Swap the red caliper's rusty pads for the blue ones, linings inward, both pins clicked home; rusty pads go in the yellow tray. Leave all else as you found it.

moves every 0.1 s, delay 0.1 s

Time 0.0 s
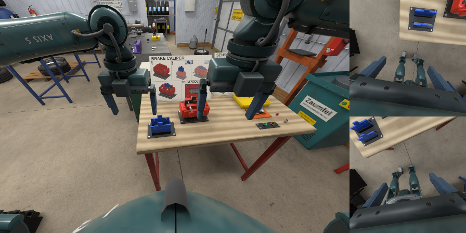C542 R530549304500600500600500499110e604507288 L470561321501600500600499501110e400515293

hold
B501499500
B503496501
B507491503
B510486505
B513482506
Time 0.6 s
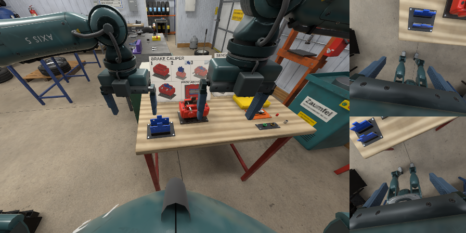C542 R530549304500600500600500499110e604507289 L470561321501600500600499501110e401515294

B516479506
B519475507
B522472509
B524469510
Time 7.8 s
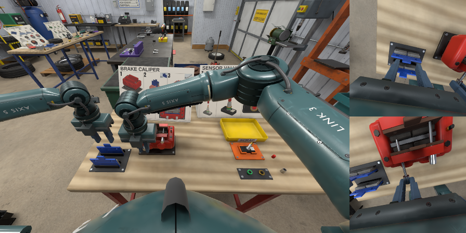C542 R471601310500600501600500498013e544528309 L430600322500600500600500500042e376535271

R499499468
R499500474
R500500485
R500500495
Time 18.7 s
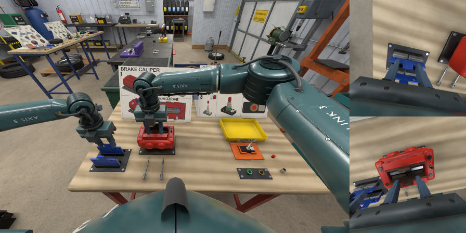C542 R479596330500600500600500498042e550528310 L429609322500600500600500500042e376538271

R500500500500500500462 L500500500500500500460
hold
hold
hold
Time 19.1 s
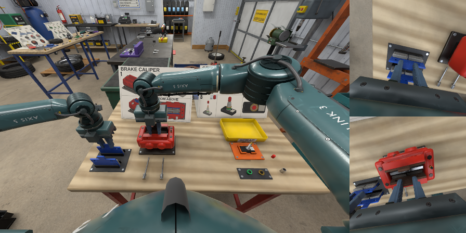C542 R479596330500600500600500498025e550528310 L429609322500600500600500500025e376538271

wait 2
R500488500500500500505 L500487500
R500474500 L501473500
R500462501 L502462502
R501458501 L504456503
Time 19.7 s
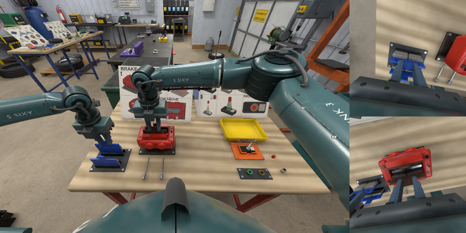C542 R479589330500600500600500498025e551526310 L430602322500600500600500500025e376537270

R505460503501500500500 L507451507500501500500
R510467505 L512451510e509480512
R522480510502500500500 L523459510
R534493516503500500500 L535472508500501501500
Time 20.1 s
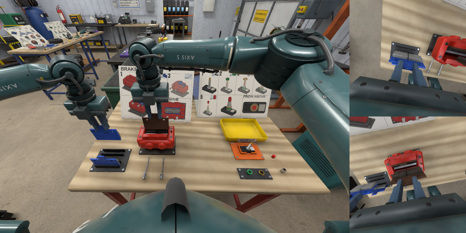C542 R482574332500600501600500499026e553518308 L434582325500600500600500499025e378530273

R543501521504500500500 L546485507
R546503523504500500500 L552494507500500500500
R548504522504500500500 L554498506e535492533
R548504520504500500500e538500492 L554499505e536491530
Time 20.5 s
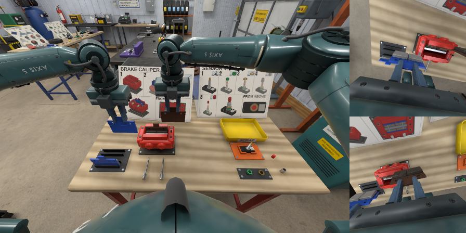C542 R500574341500600507600500499026e568517308 L454576328499600500600501499025e389525286

R549506516504500500500 L552499505e538492527
R549507514504500499500 L548500505
R549509511504501499500 L536505504
R549510509504501500500 L521510502
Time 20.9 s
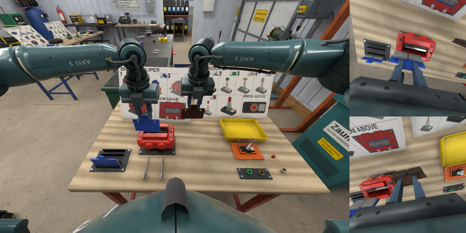C542 R521577349500599513600500499026e584518304 L475576331500600500600500498025e406522299

R550510508504500500500 L509507500
R550510508504500499500
R550510508504501499500 L500499500
R549510508504500500500e529505479
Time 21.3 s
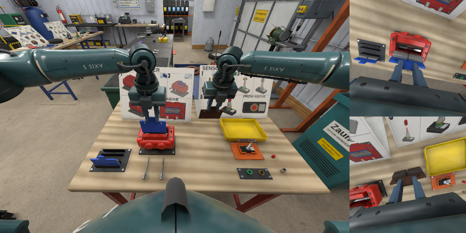C542 R543582353501598519600500498026e600522297 L479579331500600500600500499025e411523302

R550510508504500500500
R550510508504500499500
R550510508504501499500
R549510509504501500500
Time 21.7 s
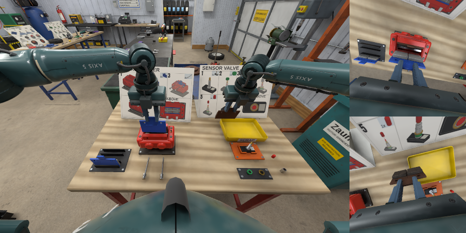C542 R565587357501597525600500498026e613525288 L479579331500600500600500499025e410523302

R550510508504500500500
R550510508504500499500
R548510508504501499500
R545509507504501500500
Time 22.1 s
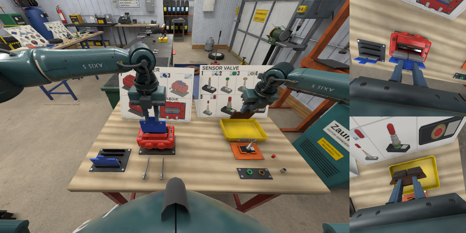C542 R587592361501595530600500497026e621530279 L479579331500600500600500499025e410523302

R537507506503500500500
R527504504502500500500e505502492
R514501502e502497496
Re501499498
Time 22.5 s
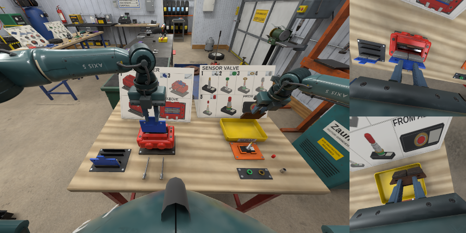C542 R601595364501594534600500497026e624533274 L479579331500600500600500499025e410523302

hold
R499499500501500500500
hold
hold
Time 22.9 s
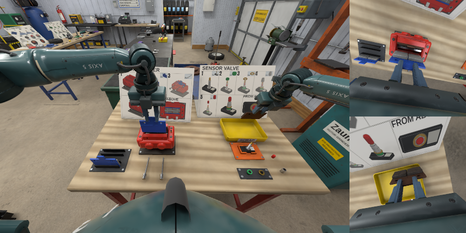C542 R601595364501594534600500497026e625533274 L479579331500600500600500499025e410523302

R494509499504499500500 L502501502499499500500
R489519499507498500500 L503503504498498500500
R491526496508499500500 L502506503
R496525496508499500500 L501508500
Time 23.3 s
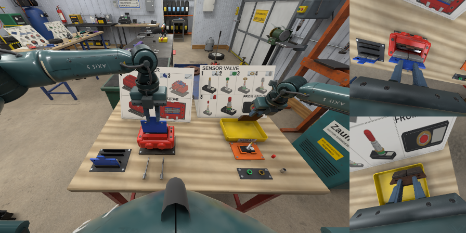C542 R598600364501591541600500498026e625534273 L480580332500600498600500500025e412524302

R499521496506500500500 L500509497
R500516497503500500500 L500509496
R500509499 L499509498
L499510499
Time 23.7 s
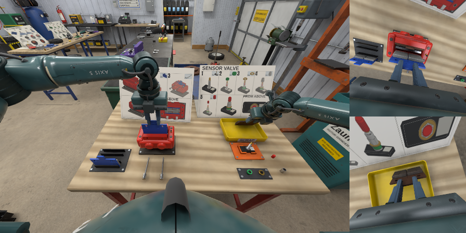C542 R598609362500588547600501498026e627538271 L480584332500600498600500500025e412526303

R500502499500500499500 L500511500
L501511500500500500500
L501507500
hold
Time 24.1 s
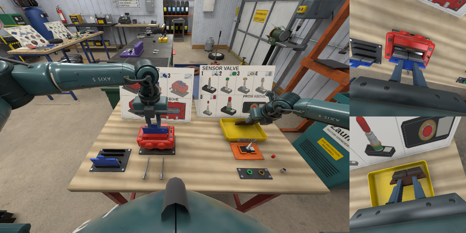C542 R598609362500588548600500498026e627538270 L480589331500600498600500500025e411528303

hold
hold
R500506493495500500500 L500505500501500500500
R500511487491500500500 L500512500
R500513485490500499500 L499514500501500500500
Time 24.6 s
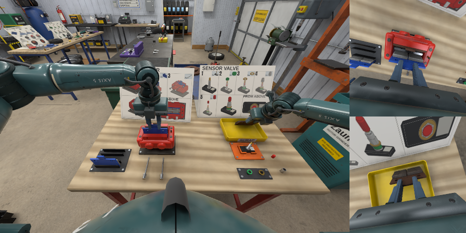C542 R598609362500589546600501498026e627538270 L480590331500600499600500500025e412529303

R500513487490500499500 L500512500
R501514488488500499500 L500510500
R501515489487500499500e493499514 L500508500
R501517489487500499500e492499515 L500505501
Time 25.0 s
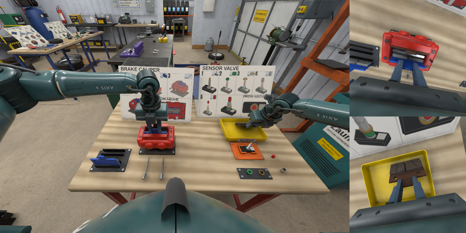C542 R598613357500594535600501498026e626539272 L480596331500600500600500500025e411531304

R500516492488500499500
R500517493489500499500
R500517492490500499500
R500511495494500500500
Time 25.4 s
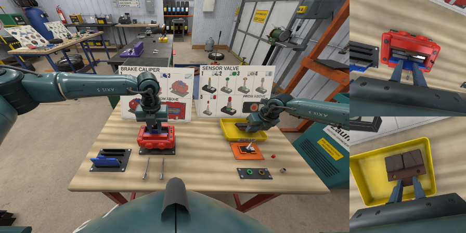C542 R598619353500598520600500498026e623539276 L480597332500600500600500500025e411532304

hold
hold
hold
R500501500499500500516 L500500500501500500517
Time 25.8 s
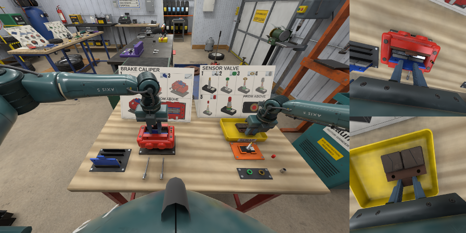C542 R598622352500599515600500498026e622540278 L480597331500600500600500500025e411532304

hold
L500500500500500500500
hold
R500498500 L500499500
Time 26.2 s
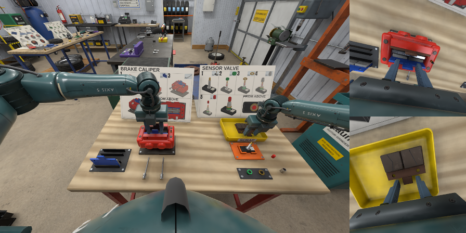C542 R598622352500599514600500498042e622540278 L480597331500600500600500500042e411532303

R500487500 L500489500
R499475500 L500478500e499486498
R493466500499500500500 L496473498
R484465499 L490476496
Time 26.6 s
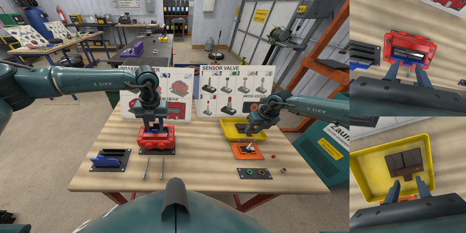C542 R597615352500599514600500498042e623538277 L480591331500600500600500500042e411529303

R470472498 L479487493
R457481497498500500500 L469499490
R450486497497500500500e485489519 L460506487
R449489496 L455508484
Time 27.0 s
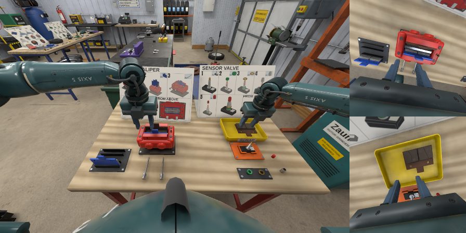C542 R583604350500599512600500498042e621534279 L469587328500600500600500500042e403527298

R449489496498500500500 L454509483
R449489496498500500500 L454510482e464505466
R449489497497500500500 L456513481
R449489496 L458515480
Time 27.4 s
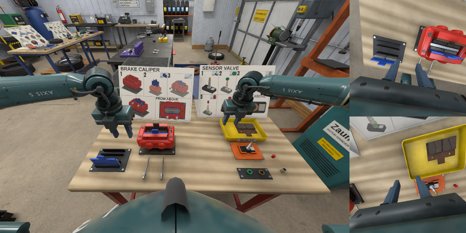C542 R561599348500600509600500498042e613530288 L450591320500600500600500500042e387530285

R448489496498500500500 L461518478
R449489496498500501500 L465518478
R449489496497500501500 L472516481
R449490496e464492519 L480511487
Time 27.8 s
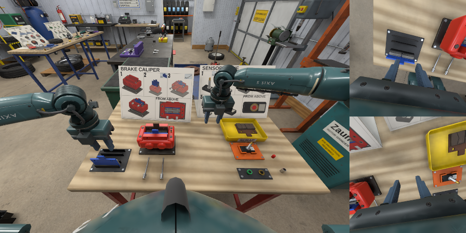C542 R539595346500600505600500498042e600528298 L434598311500600500600500500042e375534268

R449490496498500500500 L489506493
R449489496498500500500
R449490496498500500500
R449492496498500500500
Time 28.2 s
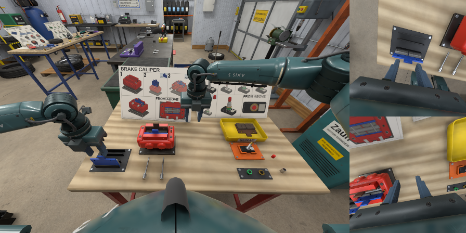C542 R516590344500600502600500498042e584525306 L430601308500600500600500500042e372536261

R449495495
R450497495
R451499495
R453499495
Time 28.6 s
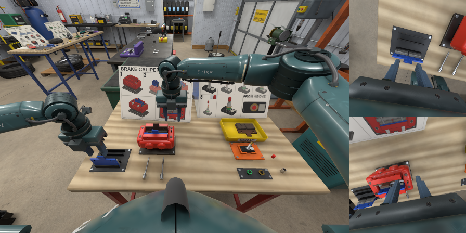C542 R494588342501600500600499498042e565525310 L430601308500600500600500500042e372536262

R461500496
R472500497
R486500498500500501500
R496500499
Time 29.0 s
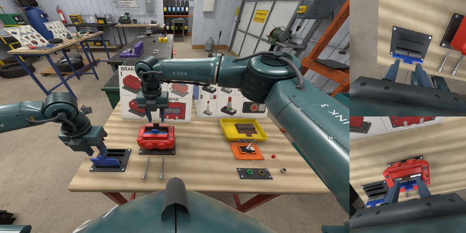C542 R480588340501600500600499498042e549527310 L430601308500600500600500500042e372536262

hold
hold
R500508501e499500500 L500508501
R500516501500499500500 L500517501
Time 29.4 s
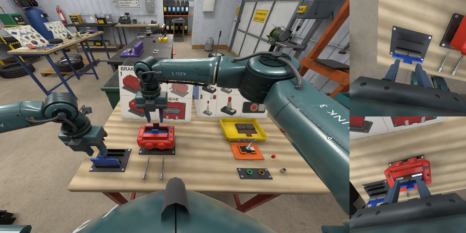C542 R479588340500600500600500498042e548527310 L430601308500600500600500500042e372536262

R500519501 L500520500
R500517500 L500517500
R500510500 L501510500
hold
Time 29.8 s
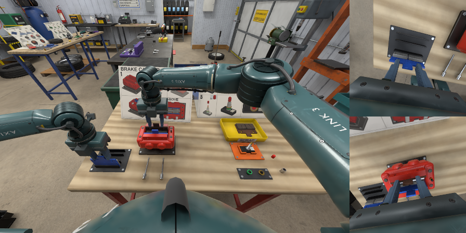C542 R479596340500600500600500499042e548530310 L430609308500600500600500500042e372538263

L500500500
R500500500500500500460 L500500500500500499460
R500500500500500500460 L500500500500500499460
R500500500500500500463 L500500500500500500460
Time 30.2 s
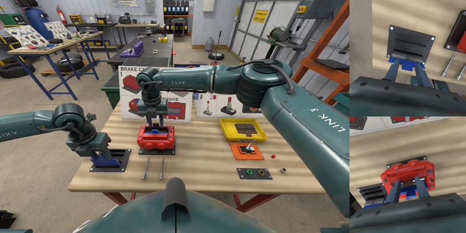C542 R479596340500600500600500499033e548530310 L430609308500600500600500500042e372538263

hold
hold
L500500500500500500462
hold
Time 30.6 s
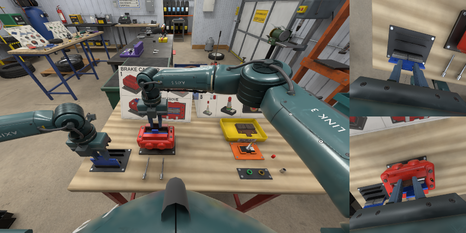C542 R479596340500600500600500499025e548530310 L430609308500600500600500500026e372538263

hold
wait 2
R500487500500500500505 L500487500
R500474500 L500474501500499500500
R500463500 L501466503501492500500
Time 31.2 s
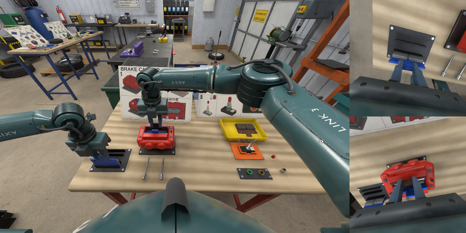C542 R479595340500600500600500499025e548529310 L430607308500600500600500500025e372538262

R501459500 L502464506500483500500
R504460502 L503464511500472500500e504485507
R510467504501500500500 L505466515500463501500
R523480509502500500500 L506467516500458501500
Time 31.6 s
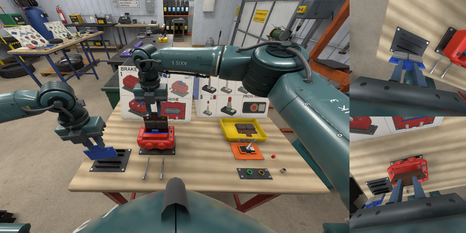C542 R480578340500600500600500499026e549521309 L431592311501600500597499525025e373533263

R535492513503500500500 L507468516500457500500
R544500516504500500500 L509471517500456500500
R547502517504500500500 L513474517501456500500
R549504516504501500500 L520481516501456501500e515485521
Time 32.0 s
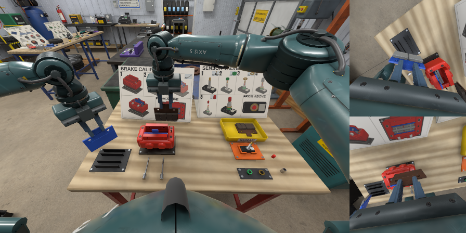C542 R493573345500600505600500499026e561518308 L433579318500600499563500578025e376528270

R550505515505500499500 L525487515500456501500e519485524
R550507513505500499500e540500491 L531492515500456500500e522487526
R549508512504500500500e539501489 L535496514501456500500e524489526
R549509510504500500500 L536499514501456500500e527489526
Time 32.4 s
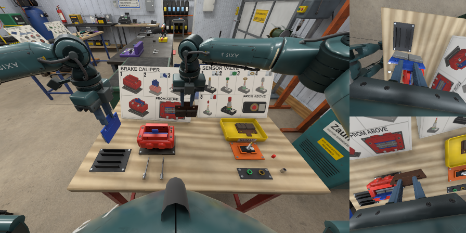C542 R515576352500599512600500499026e579519306 L444573325500600499503501600025e384522280

R550510508505500499500 L536499514500456500500
R550510508505500499500 L537498514500456500500
R549511508505500500500 L537499514501456500500
R549511508505500500500 L536499514501456500500
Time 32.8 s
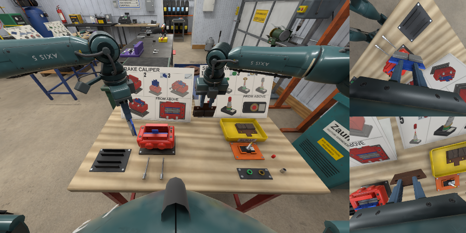C542 R536580357501598519600500499026e595521300 L460572331500600499441501581025e397518291

R550511507505500500500 L536499514501456500500
R550510507505500499500 L533502513500458500500e533491515
R549510508505501499500e525506479 L528506511500462500500
R548510508505501500500e522506480 L518511507501472500500
